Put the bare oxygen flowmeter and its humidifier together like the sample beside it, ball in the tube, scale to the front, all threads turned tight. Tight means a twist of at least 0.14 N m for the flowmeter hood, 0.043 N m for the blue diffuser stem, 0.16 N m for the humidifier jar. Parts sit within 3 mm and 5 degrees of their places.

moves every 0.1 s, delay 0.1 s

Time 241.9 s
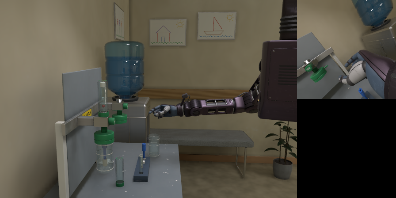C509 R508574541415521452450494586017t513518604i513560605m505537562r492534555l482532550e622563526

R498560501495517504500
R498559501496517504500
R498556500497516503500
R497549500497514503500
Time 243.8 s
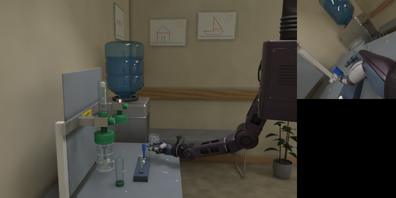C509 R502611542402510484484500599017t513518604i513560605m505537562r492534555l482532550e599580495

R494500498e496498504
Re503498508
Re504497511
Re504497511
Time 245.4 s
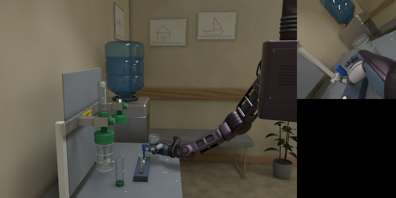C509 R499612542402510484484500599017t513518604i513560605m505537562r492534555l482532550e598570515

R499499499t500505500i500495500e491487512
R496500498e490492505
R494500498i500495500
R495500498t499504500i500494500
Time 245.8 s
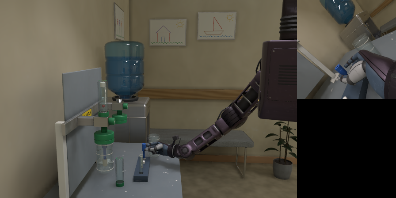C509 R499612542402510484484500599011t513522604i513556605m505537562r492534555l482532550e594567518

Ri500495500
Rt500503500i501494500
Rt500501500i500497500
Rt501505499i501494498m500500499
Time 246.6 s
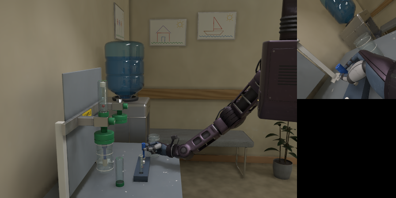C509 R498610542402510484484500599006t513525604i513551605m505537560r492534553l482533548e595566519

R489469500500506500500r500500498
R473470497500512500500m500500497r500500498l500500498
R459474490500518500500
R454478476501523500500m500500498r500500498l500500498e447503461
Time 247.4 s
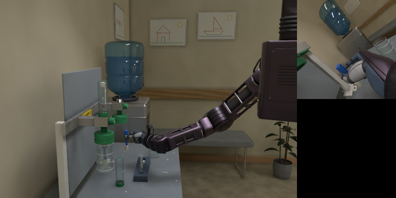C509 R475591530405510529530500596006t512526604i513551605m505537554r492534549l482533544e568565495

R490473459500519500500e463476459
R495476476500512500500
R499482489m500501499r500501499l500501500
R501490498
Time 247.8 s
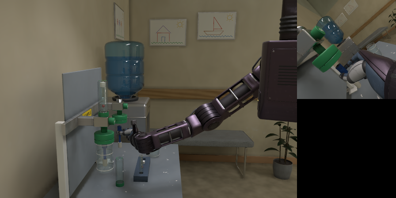C509 R471582517414511550550500586006t513525604i513551605m505537553r492535548l482534543e558558485

hold
R500499499501500501500
R500499499
hold
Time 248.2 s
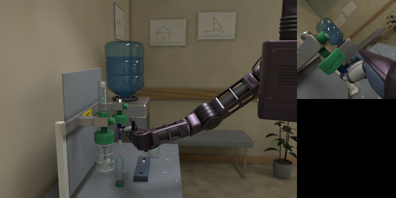C509 R471580517414510551551500586006t513525604i513551605m506538552r492536547l482535543e558558485

hold
R501499499
R502497498e503504497
R502496498e504506497
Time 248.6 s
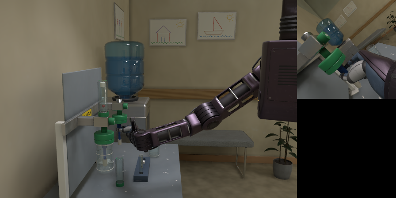C509 R471580517414510551551500586006t513525604i513551605m506538552r492536547l482535543e559559485

R502495498e504505499
R502495499e503504501
R501494499e502502501
R501494499e502502500
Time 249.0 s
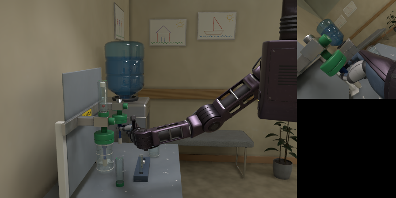C509 R472578517414510550551500586006t513525604i513551605m506538552r492536547l482535543e560561485

R501493499
R501494499
hold
R500497499
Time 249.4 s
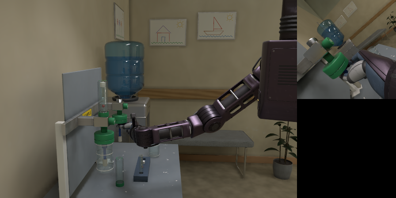C509 R472576517414510551551500586006t513525604i513551605m506538552r492536547l482535543e561561485

hold
hold
R501498499500496500500
R501499500500489500500
R502499504500476500500e535522533
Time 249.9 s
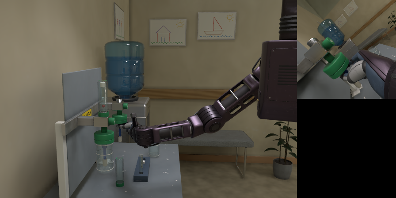C509 R472576517411510545546500589006t512526604i513551605m506538552r492536547l482535543e564563488

R502499506500465500500e546521549
R502498507501458500500e549512555
R501498506501456500500e542498556
R500498506500456501500e533487553
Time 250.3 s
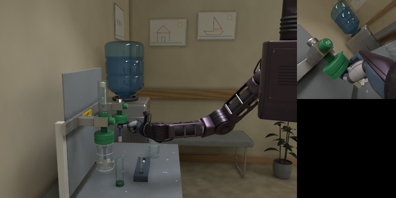C509 R472576518401510495495500600006t512525605i513551605m506538552r492536547l482535543e581568507

R499498506500457501500
R498497506500458500500
R497497506500461499500i502489497
R497500505500464499500
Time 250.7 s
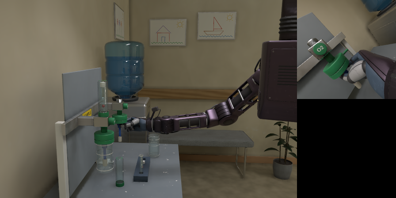C509 R471575518418510443443499582007t511525605i513550605m506538552r492536547l482535543e586563517

R497503504500466499500
R498503503500473500500
R499503501499482500500
R500503500499491500500t502514495
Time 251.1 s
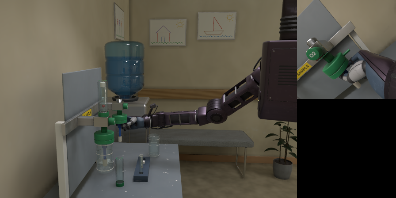C509 R471576519444510417417500556007t513525605i514550606m506538552r492536547l482535543e572557513

hold
hold
hold
R500501499499503500500t501508498i501491497
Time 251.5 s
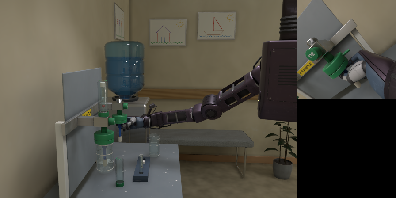C509 R471576519447509416415499553006t514526604i514551606m506538552r492536547l482535543e570555513

R500501499498508500500t500502499i500497499
R502501499498517500500t500499500i500501500
R504501498498526501500t500498500i500504500
R506500496498532501500t500496500i500508500
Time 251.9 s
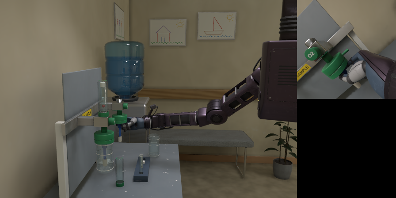C509 R471577519432508427427500568010t514522605i514552606m506538552r492536547l482535543e579564512

R508499495499537502500t499495500i499508500m500499504r500499504l500500502e532517502
R510498493499539503500i499505500m500499505r500499503l500499503e520511499
R511500487499537502500t499500500i499501500m500500506r500498504l501497504e509515483
R510501480499533502500m500500505r500499504l501498504e499520466
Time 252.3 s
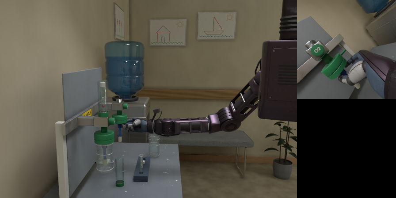C509 R474576518405505468468500595017t513518605i513559606m506537557r492534551l482534546e588570510

R504500482499523501500m500500505r500499504l500500503e493514467
R495500490m500500502r500501503l500500502
R488500496m500500502r500500502
R485500495i500496499l500500501
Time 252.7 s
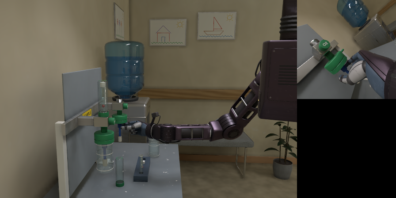C509 R473577515401504489489500599017t513520605i512562606m506537561r492534555l482533549e585573501

R484500496
R486500499i501493499
R490500507
R494499515
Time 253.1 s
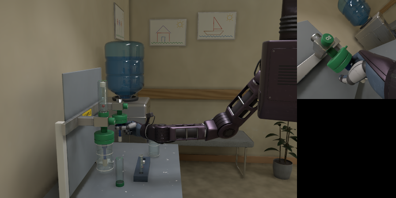C509 R468577515401504488488500599014t513520605i513557605m506536561r492534555l482533550e580571500

R497499517i500501500
R501499513m499500502
R508499507
R514499503
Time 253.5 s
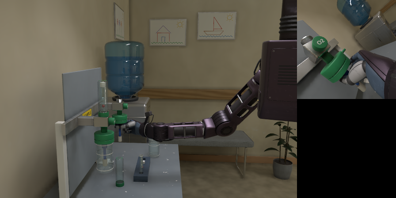C509 R468577520401504488488500599017t512517605i513558605m505537563r492534555l482533550e580570502

R517499503
R516499505t500506499
R513499500
R510499491t501509499
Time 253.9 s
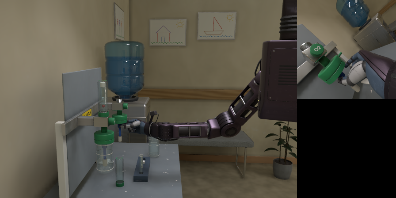C509 R474576521401504488488500599018t512516605i513558605m505536563r492534555l482533550e586572504

R506500482t501508499
R502500479t500501500
R496499484t500498500
R491500492
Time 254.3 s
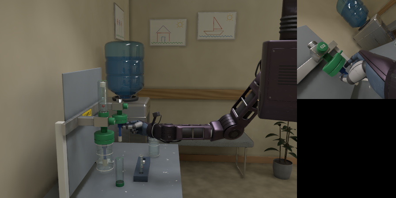C509 R475576515401504488488500599013t513522604i513558605m505536563r492534555l482533550e587574501

R488500496
R485500495i499499500
R484500495i499497500
R486501499i500495500
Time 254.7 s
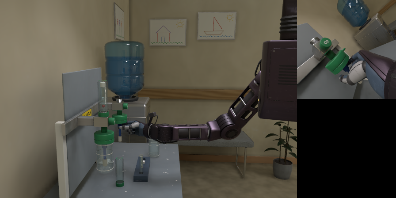C509 R470577514401504488488500599016t513520604i512562606m505536563r492534555l482533550e582572499

R490500507i500495499
R494499516i500497500
R497498518i500499500
R502498514i500501500m501501502
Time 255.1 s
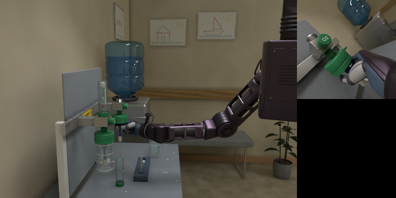C509 R467577519401503488488500599014t513520604i513558605m505536562r492534555l482533550e579570501

R508500507
R514499503
R517499503
R517499504t500506500
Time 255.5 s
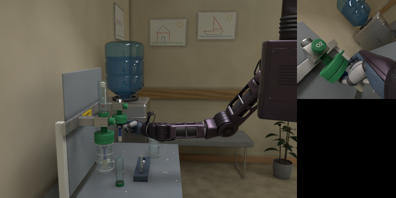C509 R471576520401504488488500599020t512515605i513559605m506537563r492534555l482533550e583571503

R514500500
R510500491t500509499e509504502
R505500483t500508499
R502499479t500501499
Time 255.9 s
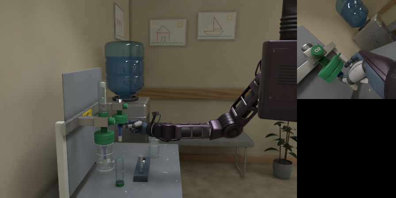C509 R475577518401504488488500599013t512522604i513559605m506537563r492534555l482533550e587573503

R497499483t500498500
R492499492
R488500497
R485500495i500498500
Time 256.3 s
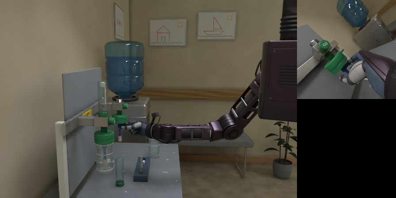C509 R473576515401504489489500599016t512521604i512561605m506537563r492534555l482533550e585573501

R484500495i500496500
R486500499m499500500
R491500508i501494499
R494500516
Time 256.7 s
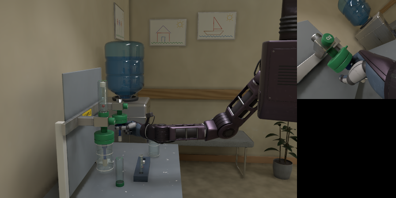C509 R468577515401504488488500599014t512520604i513558605m505536562r492534555l482533550e580571500

R498499518i500501500
R502499513
R508499506
R514498502
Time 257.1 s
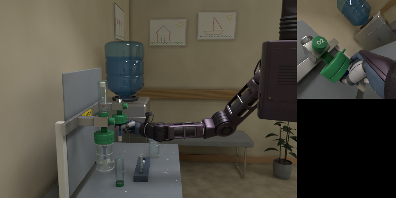C509 R468577520401504488488500599018t512517605i513559605m505537563r492534555l482533550e580570502

R517499503
R517499505t501505499
R514499500t501507499
R510499491t502509499
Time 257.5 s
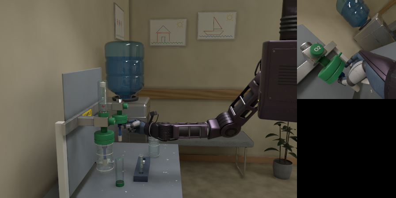C509 R474576521401504488488500599018t512517605i513559605m505537563r492534555l482533550e586572504

R505500488t501507499
R502500491t500501500
Rt500498500
hold
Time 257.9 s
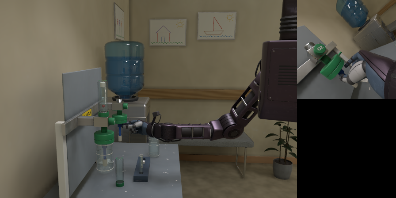C509 R475576518401504488488500599013t513522604i513559605m505537563r492534555l482533550e587573503

hold
R500499491
R500499485
R495500487
R490500494
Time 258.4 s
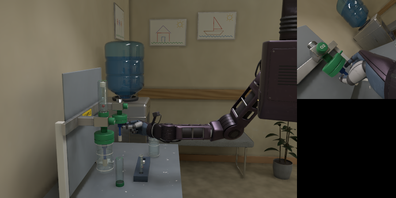C509 R475576515401504488488500599015t513520604i513559605m505537563r492534555l482533550e587574501

R487500496i500499500
R484500495
R485501496i500495500
R487500501
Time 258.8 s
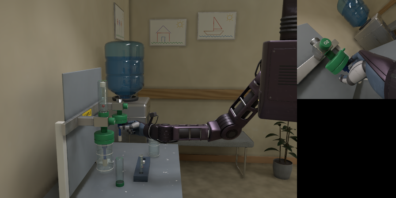C509 R470577514401504488488500599016t513520604i513562606m505537563r492534555l482533550e581572499

R492499510i500495499
R495499517i500498499
R499498517i500501500
R504499512
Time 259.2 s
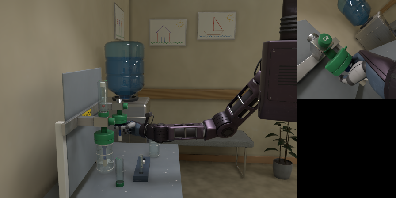C509 R467577519401503488488500599014t513520604i513557605m505536562r492534555l482533550e579570501

R511500505
R515499502
R517499503
R516499504t499506500
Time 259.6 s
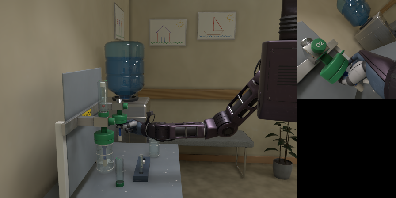C509 R471576520401504488488500599020t513515605i513559605m505537563r492534555l482533550e583572503

R514500498t499508500
R510500488t500510500
R505500480t500507499
R500499479t500500499
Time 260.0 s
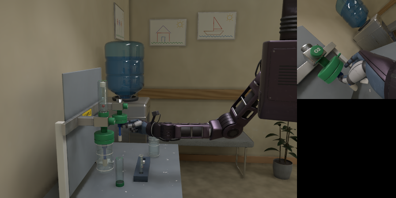C509 R475577519401504488488500599013t512522605i513559605m505537563r492534555l482533550e587574502

R495500486t500497500
R490500494
R487500497
R484500495i500499500
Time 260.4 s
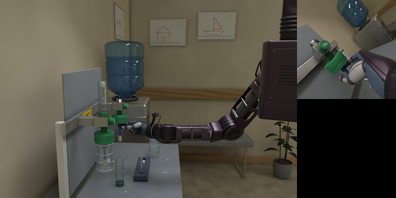C509 R474576515401504489489500599015t512521605i513560605m505537563r492534555l482533550e585574500

R482500496
R485501500i500495500
R491499510i500495500
R496499518i500498500
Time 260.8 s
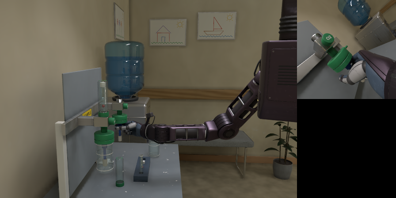C509 R468577515401504488488500599015t512520605i513559606m505536562r492534555l482533550e580572499

R500498518
R504499512i500501500
R510499504
R515499502
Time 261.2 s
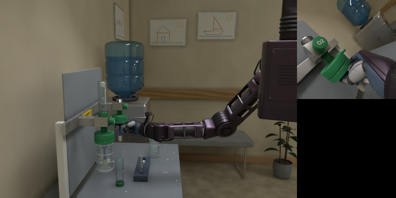C509 R468577520401504488488500599018t512517605i513558606m505537563r492534555l482533550e581571501

R518499503t500504499
R517499504t500506499
R513500498t501508499
R509500489500502500500t501509499
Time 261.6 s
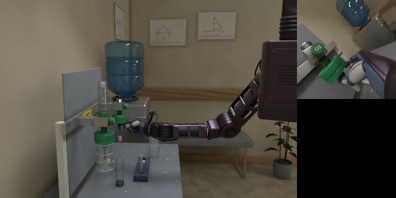C509 R474576521401504488488500599019t512516605i513559606m505537563r492534555l482533550e586573503

R502500484500507499500
R496499484500513499500t499500500
R492499490500519498500
R492499497500521498500t500503500i500493499
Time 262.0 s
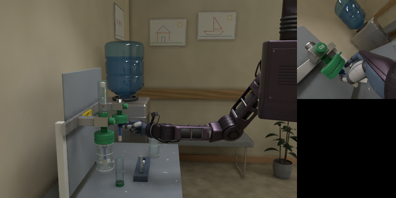C509 R474577517400505500500501600013t513522604i513559606m505537563r492534555l482533550e582574495

R494499500500517498500t500504500i500493500
R496500501500511499500t500504500
R498499500500506499500t500504500i500495500
R500499500t500499500i501493500
